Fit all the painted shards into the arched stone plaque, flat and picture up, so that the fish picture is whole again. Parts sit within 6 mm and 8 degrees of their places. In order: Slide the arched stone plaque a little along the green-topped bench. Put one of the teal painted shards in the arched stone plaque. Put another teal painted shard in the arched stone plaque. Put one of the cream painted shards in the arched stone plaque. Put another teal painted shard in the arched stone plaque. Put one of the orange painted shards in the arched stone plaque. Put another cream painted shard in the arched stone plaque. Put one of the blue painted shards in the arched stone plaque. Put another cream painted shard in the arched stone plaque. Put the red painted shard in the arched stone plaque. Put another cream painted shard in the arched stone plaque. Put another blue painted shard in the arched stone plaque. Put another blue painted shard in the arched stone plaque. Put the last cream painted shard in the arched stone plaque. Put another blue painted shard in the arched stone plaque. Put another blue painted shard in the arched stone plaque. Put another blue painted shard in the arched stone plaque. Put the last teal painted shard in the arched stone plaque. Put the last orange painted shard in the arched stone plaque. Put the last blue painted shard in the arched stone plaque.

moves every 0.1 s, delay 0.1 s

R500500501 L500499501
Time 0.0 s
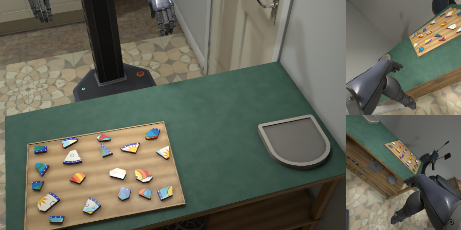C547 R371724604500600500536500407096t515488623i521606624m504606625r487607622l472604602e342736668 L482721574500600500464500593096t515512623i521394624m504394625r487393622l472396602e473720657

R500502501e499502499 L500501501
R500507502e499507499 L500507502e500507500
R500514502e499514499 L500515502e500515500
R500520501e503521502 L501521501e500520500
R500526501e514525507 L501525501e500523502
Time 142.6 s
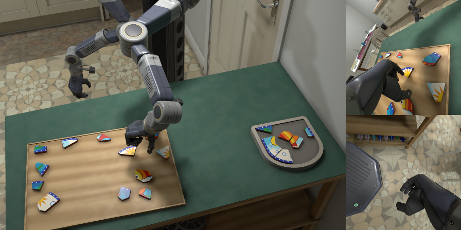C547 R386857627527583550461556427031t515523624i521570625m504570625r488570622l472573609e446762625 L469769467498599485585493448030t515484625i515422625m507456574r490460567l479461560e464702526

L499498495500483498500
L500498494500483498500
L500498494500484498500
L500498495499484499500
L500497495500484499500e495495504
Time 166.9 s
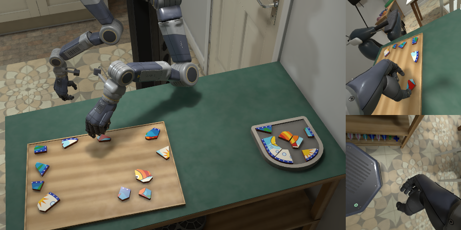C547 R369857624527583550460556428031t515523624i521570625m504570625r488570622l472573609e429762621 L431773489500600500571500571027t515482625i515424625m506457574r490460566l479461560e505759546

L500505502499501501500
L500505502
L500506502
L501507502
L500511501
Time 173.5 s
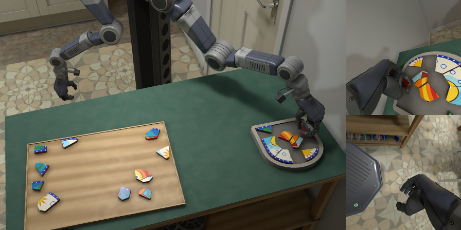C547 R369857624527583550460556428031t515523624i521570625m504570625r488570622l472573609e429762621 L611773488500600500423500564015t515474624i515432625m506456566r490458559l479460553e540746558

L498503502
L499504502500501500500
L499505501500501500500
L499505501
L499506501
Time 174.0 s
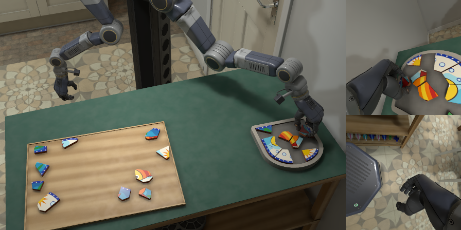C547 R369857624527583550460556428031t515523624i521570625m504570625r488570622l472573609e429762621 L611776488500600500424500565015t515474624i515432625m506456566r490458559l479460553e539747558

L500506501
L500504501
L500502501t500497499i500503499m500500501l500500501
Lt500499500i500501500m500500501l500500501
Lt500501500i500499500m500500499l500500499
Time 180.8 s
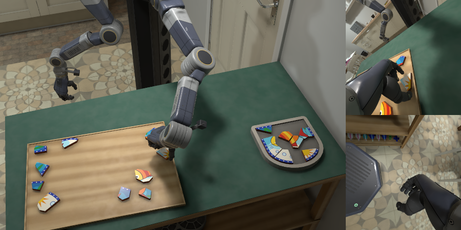C547 R369857624527583550460556428031t515523624i521570625m504570625r488570622l472573609e429762621 L489779471500600500549500413037t515489624i515418625m506456574r490460566l479461559e517722518

L500506501t500494500i500504500
L500502501t500488500i500512500
L500501501t500494500i500504500m500500499
Lt501491499i501508499m500500497r500500497l501499498
Lt501489498i501510498
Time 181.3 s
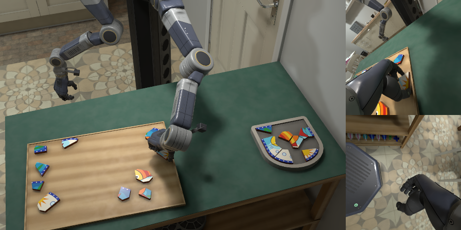C547 R369857624527583550460556428031t515523624i521570625m504570625r488570622l472573609e429762621 L489782471500600500548500413026t515481624i515424625m506456574r490460566l479461559e515723518

Lm500500497r500500497l501499497
Li501512498m500500497r500500497
Lt500490499m500500497l500500498
Lm500500497r499500497l500500498
L499499501m500500497l500500498
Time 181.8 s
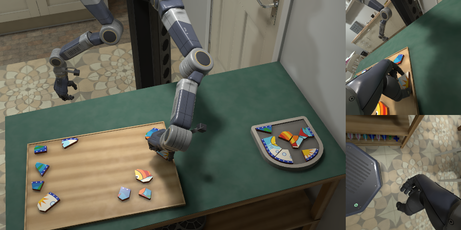C547 R369857624527583550460556428031t515523624i521570625m504570625r488570622l472573609e429762621 L489782471500600500549500413024t515479624i515424625m506456569r491460561l479460555e515723518

L499495501t500490498m500500497r500499497l500499498
L500491502
L500491502m500500497r500499498l500499498
hold
hold
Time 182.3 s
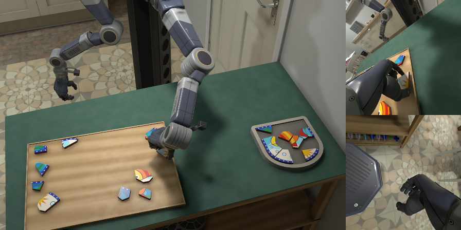C547 R369857624527583550460556428031t515523624i521570625m504570625r488570622l472573609e429762621 L489780471500600500549500413024t515480624i515425625m506456564r490459557l478459552e516723518

Lm500499499r500499499l500499499
L500498501
L500491501
L500484501500499500500
L501482502500496500500
L504484502500492500500
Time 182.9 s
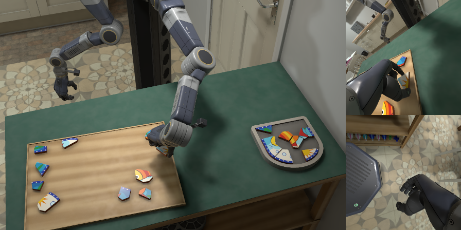C547 R369857624527583550460556428031t515523624i521570625m504570625r488570622l472573609e429762621 L489775471500600500550500413025t515480624i515425625m506455563r490458556l478458551e517722518

L509489501500485500500e515499507
L514493500500478500500
L517497500500473500500
L518498500500470500500
L518499500500469500500
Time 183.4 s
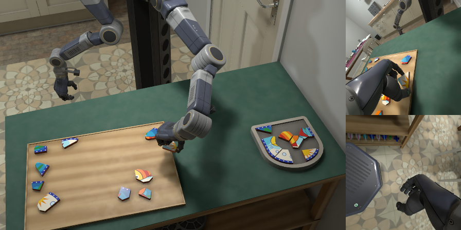C547 R369857624527583550460556428031t515523624i521570625m504570625r488570622l472573609e429762621 L496771470500600500578500437025t515480624i515425625m506455563r490458556l478458551e526723523

L518499500500469500500e522512524
L519499500500469500500
L519499500500468500500
L518499500499468500500
L518499500499469500500
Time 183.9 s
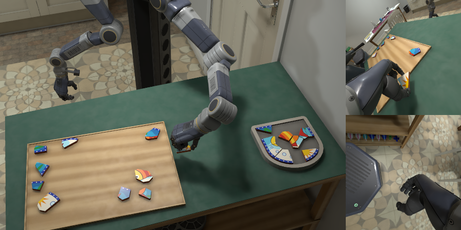C547 R369856624527583550460556428031t515523624i521570625m504570625r488570622l472573609e429762621 L506771470500600500600500492025t515480624i515425625m506455563r490458556l478458551e537731536

L519499499500469500500
L519499499500469500500e508512525
L518499500500469500500e507512525
L518499501500469500500e504513524
L518499500500468500500t502489498r499499499
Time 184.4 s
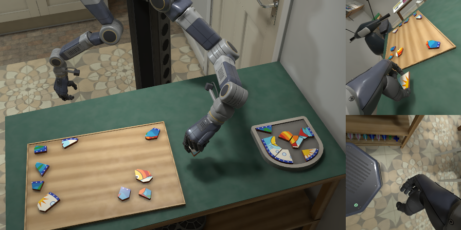C547 R369857624527583550460556428031t515523624i521570625m504570625r488570622l472573609e429762621 L516771469500600500587500549025t515480624i515425625m506455563r490458556l478458551e542739551

L519499500500468500500
L519499500500469500500
L518499500500469500500
L518499499500469500500e497508513
L519499499500469500500e497507511
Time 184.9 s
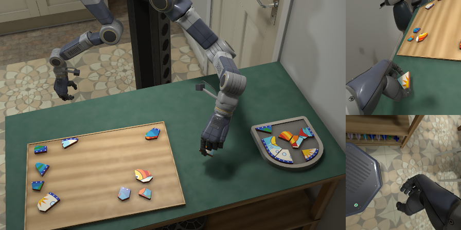C547 R369857624527583550460556428031t515523624i521570625m504570625r488570622l472573609e429762621 L527771468500600500545500590025t516480624i515425625m506455563r490457556l478458551e541746561

L518499500500469500500e495507507
L518499500500468500500e494507504
L518499500500468499500e494506501
L518499500500469499500e494504497
L518499500500469500500e495503494
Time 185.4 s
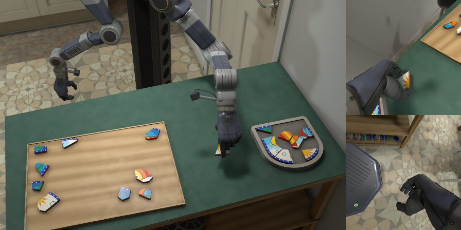C547 R369857624527583550460556428031t515523624i521570625m504570625r488570622l472573609e429762621 L537771467500600500487500599025t516480624i515425625m506455563r490457556l478458551e538750565

L518499500500468500500e496501491
L518499499500468500500
L519498499500468500500
L519498500500469500500
L518499500500469500500
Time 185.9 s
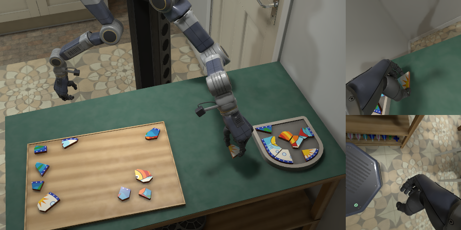C547 R369856624527583550460556428031t515523624i521570625m504570625r488570622l472573609e429762621 L547771466499600500433499575025t516480624i515425625m506455563r490457556l478458551e535750559

L518499500500469500500e499490480
L519499500500468499500e500488478
L519499500500468499500e498487476
L518499499500469500500
L518498499500469500500
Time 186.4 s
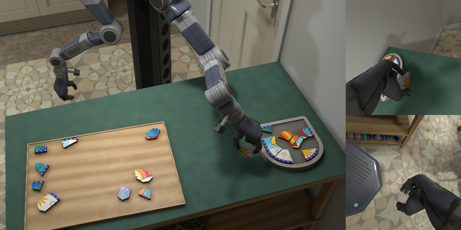C547 R369856624527583550460556428031t515523624i521570625m504570625r488570622l472573609e429762621 L558771466500600500403500524025t516480624i515425625m506455563r490457556l478458551e534745549

L518499500500469500500t500489498
L518500500500469500500
L518501500500469500500
L517502499500470500500
L516502500500473499500
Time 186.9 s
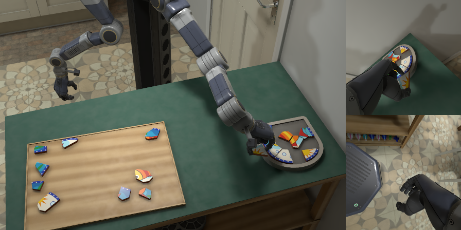C547 R369857624527583550460556428031t515523624i521570625m504570625r488570622l472573609e429762621 L568772465499600500406499466024t515480624i515425625m506455563r490457556l478458551e531735534

L511502501500481499500
L507502502500488500500
L504500502500494500500
L501499502500498500500
hold
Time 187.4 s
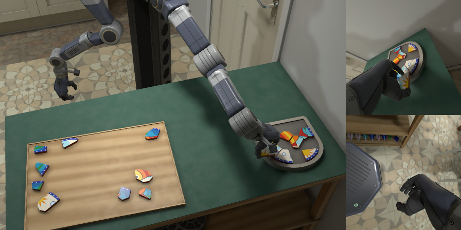C547 R369857624527583550460556428031t515523624i521570625m504570625r488570622l472573609e429762621 L573773464499600500418499443024t515480624i515425625m506455563r490457556l478458551e527724524

hold
L500499501 B499501500
B494506500
B484515500
B473526499
B465535499
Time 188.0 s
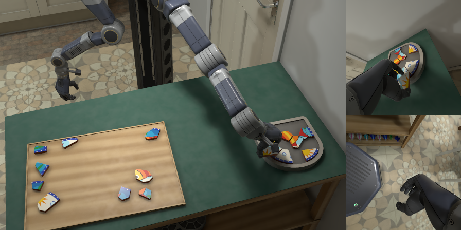C547 R372857625528582550460557428031t515523624i521570625m504570625r488570622l472573609e433762622 L575773465500600500418500443024t515480624i515425625m506455563r490457556l478458551e531724525

B461540499
B460540500
B463536499
B470529499
B480520499
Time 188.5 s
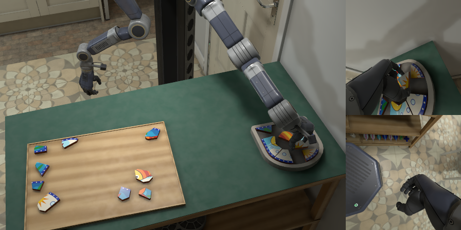C547 R401856633527583549460556428031t515523624i521570625m504570625r488570622l472573609e461762630 L605774473499600500418499443024t515480624i515425625m506455563r490457556l478458551e558724533

B491509500
L497499501500499499500
hold
hold
hold
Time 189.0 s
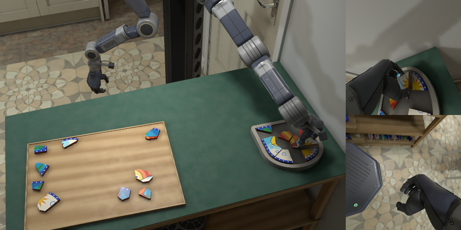C547 R407857635527583549460557428031t515523624i521570625m504570625r488570622l472573609e467763632 L610773475500600500418500442024t515480624i515425625m506455563r490457556l478458551e565724535

L503499502
hold
hold
hold
hold
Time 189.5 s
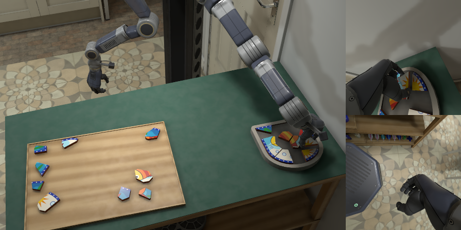C547 R408856635527583549460556428031t515523624i521570625m504570625r488570622l472573609e468762632 L611773475500600500418500442024t515480624i515425625m506455563r490457556l478458551e565724535

hold
hold
hold
hold
L499500502
L499501502500499500500
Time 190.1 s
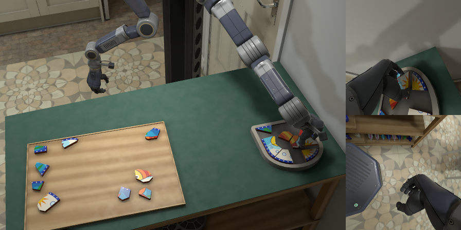C547 R408857635527583549460556428031t515523624i521570625m504570625r488570622l472573609e468762632 L611773475500600500418500442024t515480624i515425625m506455563r490457556l478458551e565724535

L499503502
L498503501
L498504502
L499504502
L500505501
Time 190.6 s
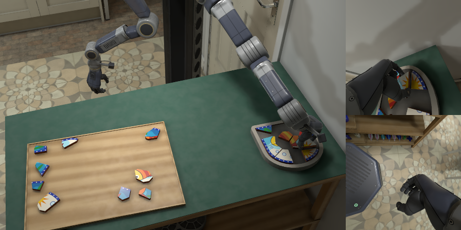C547 R408857635527583549460556428031t515523624i521570625m504570625r488570622l472573609e468762632 L610776475500600500419500442024t515480624i515425625m506455563r490457556l478458551e564724535

L500506501
L499504501
L499502502t501492499i501508499
Lt500497500i500503500
Lt500501500i500499500
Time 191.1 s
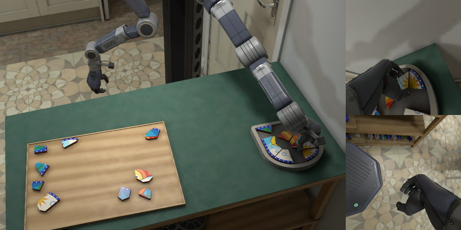C547 R408857635527583549460556428031t515523624i521570625m504570625r488570622l472573609e468762632 L610778475500600500419500442025t515480624i515425625m506455563r490457556l478458551e564725534

Lt500502500i500498500
Lt500503500i500497500
Lt500503500i500497500
Lt500504500i500499500m500501503r500501502l500501501
Li500499500m500501506r501503503l501502505
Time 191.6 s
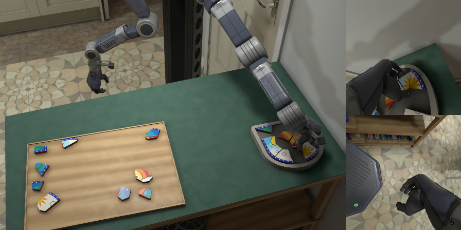C547 R408857635527583549460556428031t515523624i521570625m504570625r488570622l472573609e468762632 L610778475500600500419500442030t515484624i515421625m506455563r490457556l478458551e564725535

Lm500500506r500502506l500501503
Lm500500506r500501504l501501505
Lm500500506l501501504
Lr500500502
Lr500500502l500501502
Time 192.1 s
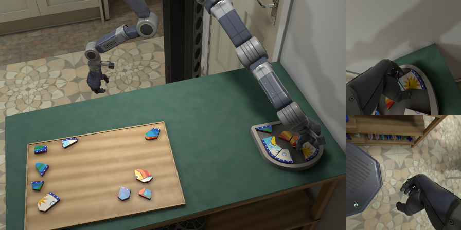C547 R408857635527583549460556428031t515523624i521570625m504570625r488570622l472573609e468762632 L610778475500600500419500442032t515486624i515420625m506456573r490460562l479460558e564725535

Lr500500502
L500496501r500500502l500500501
L500493501r500500502
L499490502r500500502
L499489502t500504500i500496500
L495488502500503500500
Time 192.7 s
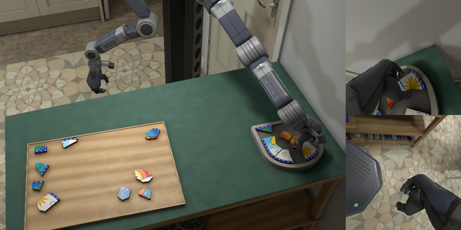C547 R408857635527583549460556428031t515523624i521570625m504570625r488570622l472573609e468762632 L610776475500600500419500442032t515486624i515420625m506456574r490460565l478461559e564724535

L490488502500508500500
L481491502500516500500t500502500
L472494502500523500500
L465497503500528500500
L461498502500531500500
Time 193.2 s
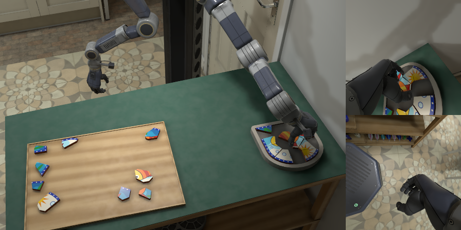C547 R408857635527583549460556428031t515523624i521570625m504570625r488570622l472573609e468762632 L602771475500600500408500461039t515490624i515417625m506456574r490460566l478461559e566734542

L459498502500532500500e501524524
L460499502499532500500e502519523
L460499502499532500500
L460499502500532500500
L460499502500532500500
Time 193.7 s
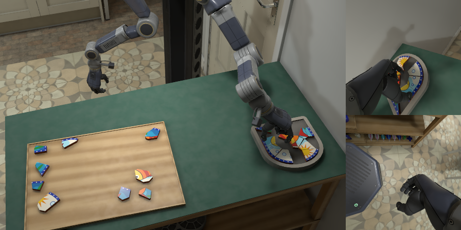C547 R408856635527583549460556428031t515523624i521570625m504570625r488570622l472573609e468762632 L581771476500600500402500520039t515490624i515417625m506456574r490460566l478461559e566747555

L460499502500532501500
L460499502500533501500e501508514
L460498502500533500500e502506513
L461499502500532500500e501505511
L460499502500532501500e500504509
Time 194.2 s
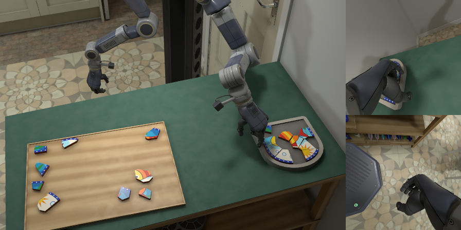C547 R408857635527583549460556428031t515523624i521570625m504570625r488570622l472573609e468762632 L559771477500600500432500573039t515490624i515417625m506456574r490460566l478461559e565753563

L460499502500532501500e501503506
L460499502499532500500e502501503
L461499502499532500500
L461499502500532501500
L460498502500532501500
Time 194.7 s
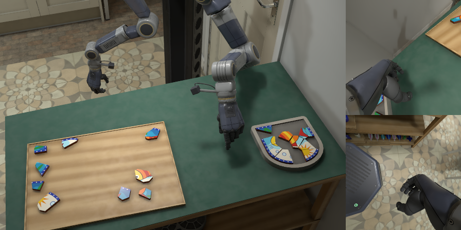C547 R408857635527583549460556428031t515523624i521570625m504570625r488570622l472573609e468762632 L537771477500600500486500599039t515490624i515417625m506456574r490460566l478461559e566754566

L460499502500533500500
L460499502500533500500e504490487
L460499502500532500500e503488484
L461499502500532501500e500488481
L460499502500532501500e496488479
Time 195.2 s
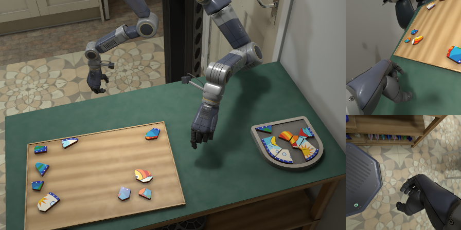C547 R408856635527583549460556428031t515523624i521570625m504570625r488570622l472573609e468762632 L515771478500600501546499589039t515490624i515417625m506456574r490460566l478461559e567750560

L460499502499532501500e493487476
L460499502499532500500
L461499502500533500500
L461499502500533500500
L460499502500532501500
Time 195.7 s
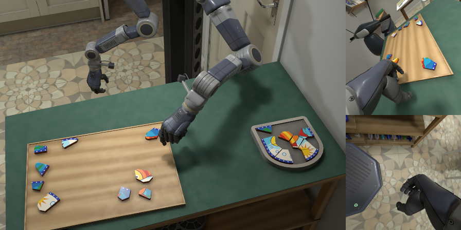C547 R408857635527583549460556428031t515523624i521570625m504570625r488570622l472573609e468762632 L494771478500600501589499546039t515490624i515417625m506456574r490460566l478461559e562742546

L460499503500532501500
L460500503499532500500
L460502502499532500500
L463503502500531500500
L467502502500527500500
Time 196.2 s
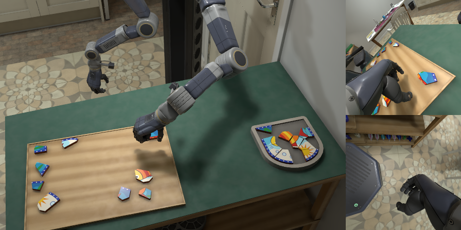C547 R408857635527583549460556428031t515523624i521570625m504570625r488570622l472573609e468762632 L472772479500600501599500487039t515490624i515417625m506456574r490460566l478461559e544732530

L475502502499520501500
L485502502499513501500
L494501501500506500500
L498500501500502500500
hold
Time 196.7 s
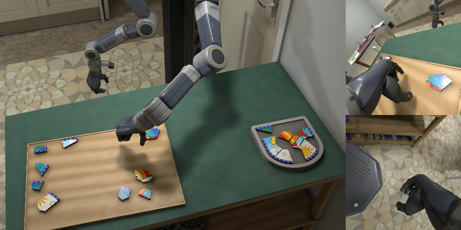C547 R408857635527583549460556428031t515523624i521570625m504570625r488570622l472573609e468762632 L460773479500600501590500455039t515490624i515417625m506456574r490460566l478461559e527724525

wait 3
L501499501
hold
L501500501
hold
hold
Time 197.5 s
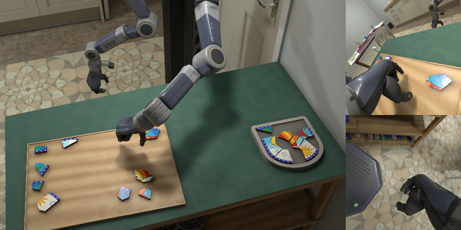C547 R408857635527583549460556428031t515523624i521570625m504570625r488570622l472573609e468762632 L460773479500600501589500455039t515490624i515417625m506456574r490460566l478461559e527724525

hold
B502498500
B507493500
B516485500
B524477501
L496500500 B531470501
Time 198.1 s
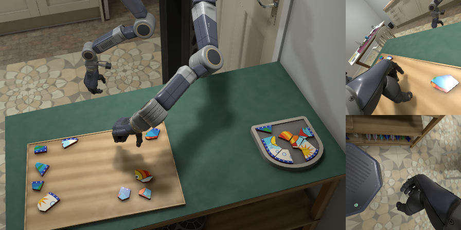C547 R402856634527583549460556428031t515523624i521570625m504570625r488570622l472573609e464762631 L455773477499600501589501455039t515490624i515417625m506456574r490460566l478461559e523724523

B537465501
B542460500
B546457500
L500499501 B548455501
B548455501
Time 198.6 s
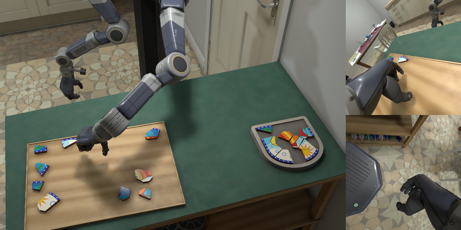C547 R373857624527583549460556428031t515523624i521570625m504570625r488570622l472573609e436762622 L426773468500600501589500455039t515490624i515417625m506456574r490460566l478461559e496724515

B546456501
B544458501
B540462501
B535467500
B528473500
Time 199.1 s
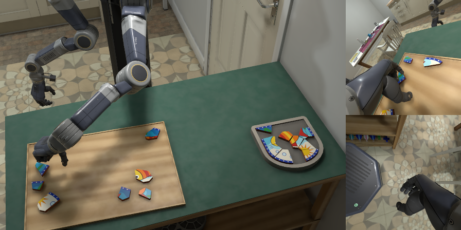C547 R341857614527582550460557428031t515523624i521570625m504570625r488570622l472573609e404762612 L394773458500600501590500456039t515490624i515417625m506456574r490460566l478461559e464724505

B521480500
B513487501
B506495500
hold
hold
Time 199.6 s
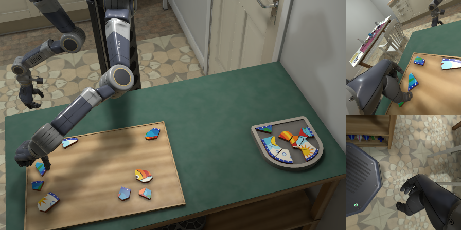C547 R330857611527582550460557428031t515523624i521570625m504570625r488570622l472573609e391762608 L384773454500600501590500456039t515490624i515417625m506456574r490460566l478461559e451724501

hold
hold
hold
hold
hold
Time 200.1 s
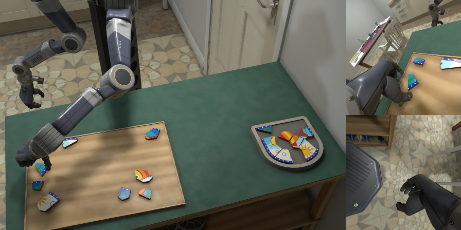C547 R330857611527583550460557428031t515523624i521570625m504570625r488570622l472573609e391762608 L384773454500600501590500456039t515490624i515417625m506456574r490460566l478461559e451724501

hold
hold
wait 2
L499500503
L499502505
L499503506
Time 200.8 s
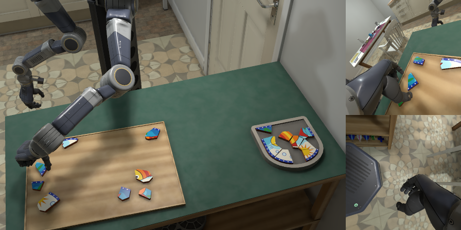C547 R330857611527583550460556428031t515523624i521570625m504570625r488570622l472573609e391762608 L384773454500600501590500456039t515490624i515417625m506456574r490460566l478461559e451724501

L499503507
L499504506499501500500
L499504505
L499505504
L500506502
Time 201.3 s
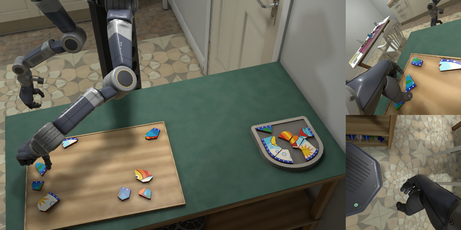C547 R331857611527583550460556428031t515523624i521570625m504570625r488570622l472573609e391762608 L383776457500600500589500455039t515490624i515417625m506456574r490460566l478461559e452727502

L500509501
L500512501
L500510502
L500506501t500496500i500505500
L500503501t500488500i500512500
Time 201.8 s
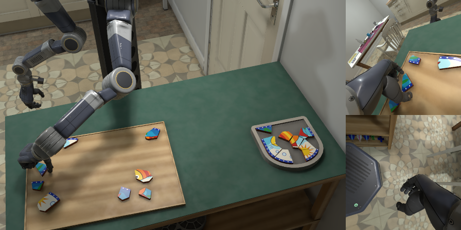C547 R331857611527583550460556428031t515523624i521570625m504570625r488570622l472573609e391762608 L383781457500600500589500455039t515490624i515417625m506456574r490460566l478461559e451729503

Lt500495500i500504500
Lt500499500i500502500
Lt500500499i500503500
Lt501494499i501508499m500500499r500500499l501500499
Lt501490498i501512498m500500497r500500497l501500497
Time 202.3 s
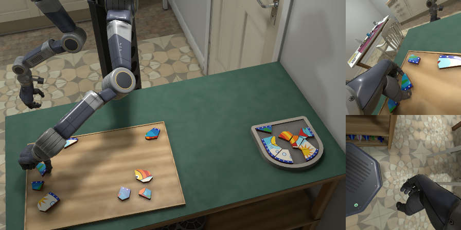C547 R331857611527583550460556428031t515523624i521570625m504570625r488570622l472573609e391762608 L383782457500600500589500455029t515484624i515424625m506456574r490460566l478461559e451729503

Lt501489499
Lt501488499i501511499m500500497r500500497l501500497
Li501511498m500500497r500500497
L500494501m500500497l501500498
L500489501m500500497r500500497l500500498
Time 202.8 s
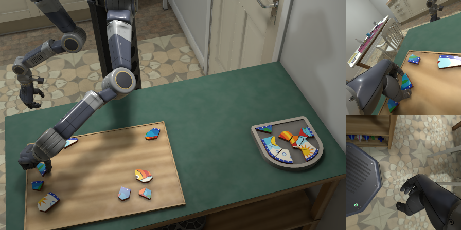C547 R331857611527583550460556428031t515523624i521570625m504570625r488570622l472573609e391762608 L383782457500600500589500455026t515482624i515426625m506456570r490460562l479461556e451729503

L500484501
L502482501500499500500t500488498m500500497r500499497l500500498
L507482502500496500500
L515485504500492500500m500500497l500499498
L529489506500484500500e539513511
